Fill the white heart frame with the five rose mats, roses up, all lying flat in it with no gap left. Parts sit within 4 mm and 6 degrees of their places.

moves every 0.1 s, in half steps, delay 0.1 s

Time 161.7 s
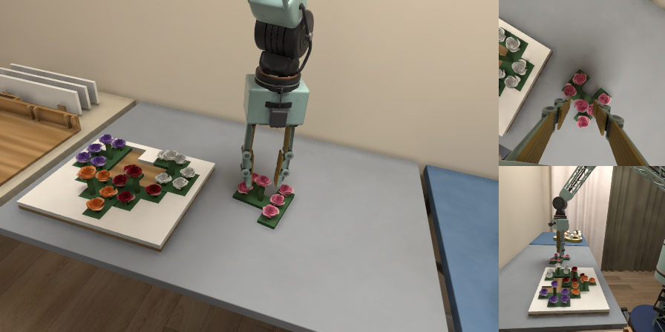C537 R519622410500600499599500512058e480449341

R500504500
hold
hold
R500500500500500500477
R500500500
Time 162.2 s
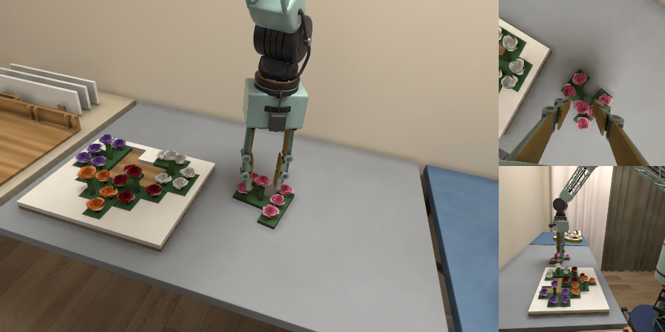C537 R519624410500600500599500512058e481450342

hold
hold
hold
hold
R500498500500500500495
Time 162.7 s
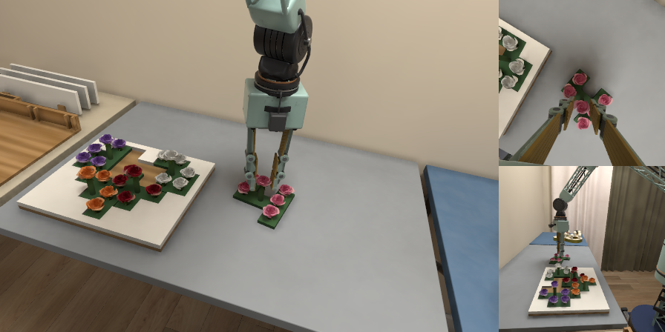C537 R519624410500600500599500512039e481450342

R500490500
R500476500
R500454500
R500438500
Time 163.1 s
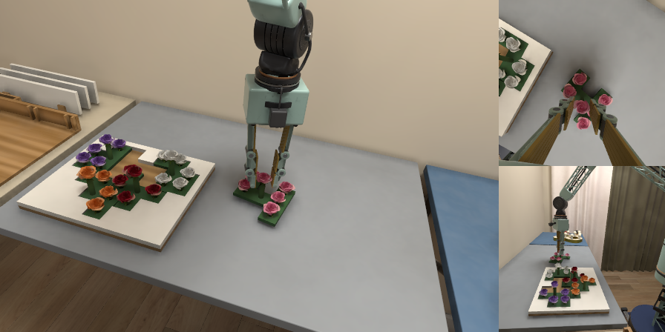C537 R519620410500600500599500512039e480449341

R500432500
R500440500
R500460500
R500476500
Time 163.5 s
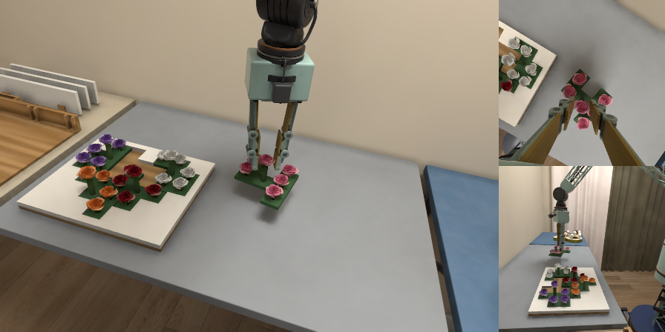C537 R519607410500600500599500512039e478440336

R500492500
hold
R500500500
hold
R500496500
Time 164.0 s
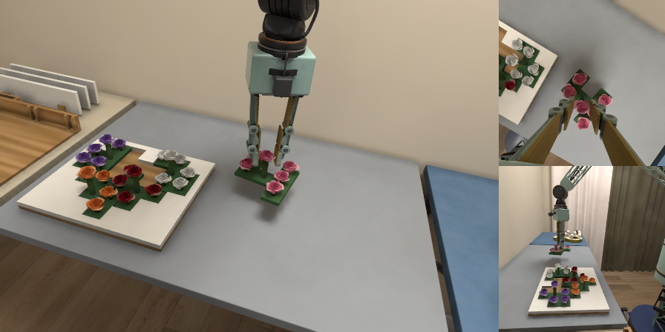C537 R519605410500600500599500512039e477439335

R496488500500502500500
R492472503500508500500
R481446506500522500500
R467430510500534500500
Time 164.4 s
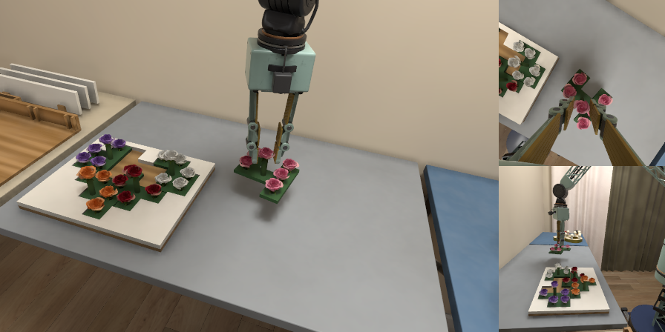C537 R518603410500600500599500510039e476437334

R451444513500548500500
R441470516498560500500
R438492519498566502500
R436498519500568502500
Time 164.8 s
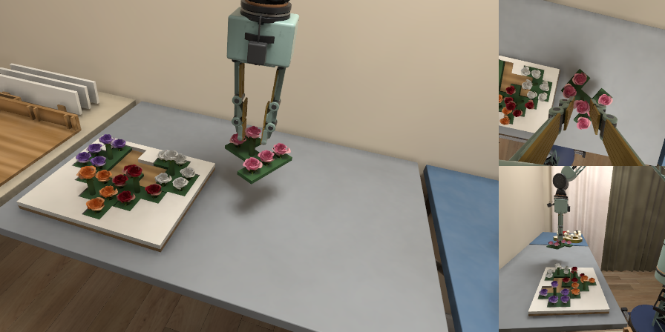C537 R508591412501600500596499474039e468429332

R436500519500570502500
R434500519500570500500
R434500519500570500500
R434500519500568502500
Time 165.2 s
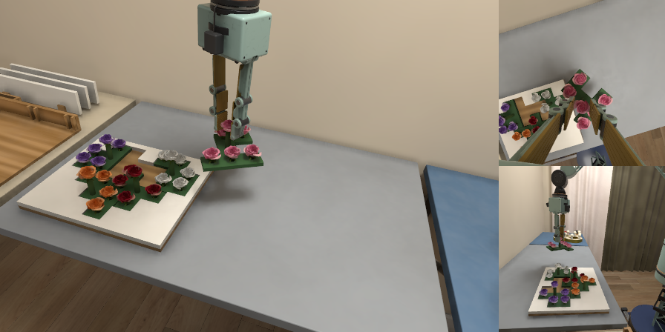C537 R494591416501600500570499429039e460428335

R436500519500568502500
R435500517500568502500
R433500517502568502500
R434500519502570502500
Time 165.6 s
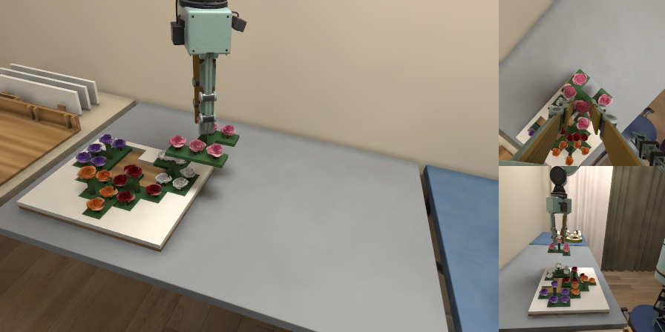C537 R480591420501600499525499403039e451428337

R434498519500570502500
R436500519500568502500
R436500519500568502500
R434500519500568502500
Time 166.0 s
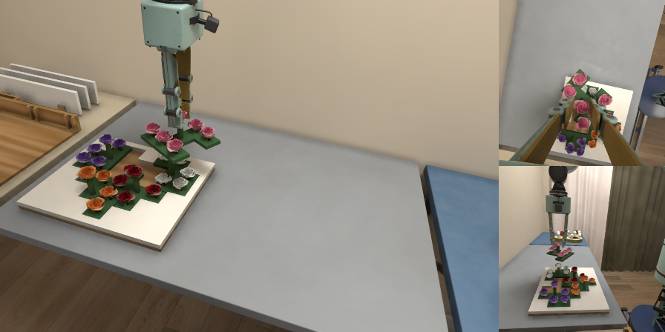C537 R465591424501600500473500404039e443427339

R436498519500570502500
R436500519500570502500
R435500517500568502500
R437500517500564500500
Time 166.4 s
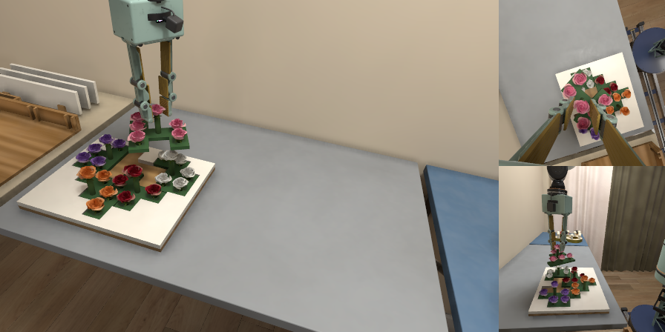C537 R451591428500600499428500431039e435428342

R449500513500554500500
R461502512502540502500
R477514506502524502500
R488524503500512502500
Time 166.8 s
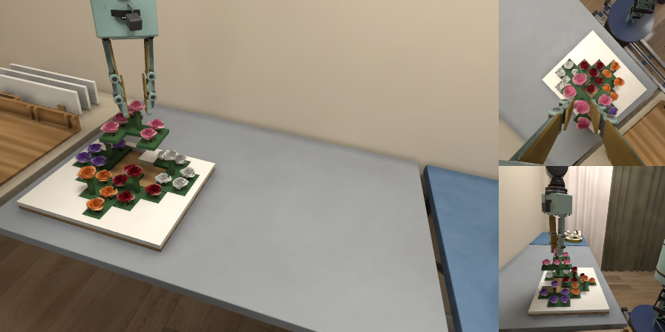C537 R441591431501600499407500462039e428429344

R496528502500506502500
R498520500
R500510498
hold
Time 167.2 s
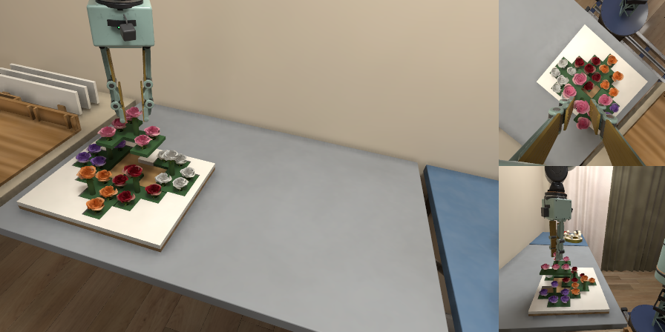C537 R438596432499600500404499471039e428432346

R500500500
hold
R500502500
R500510500
R500520500
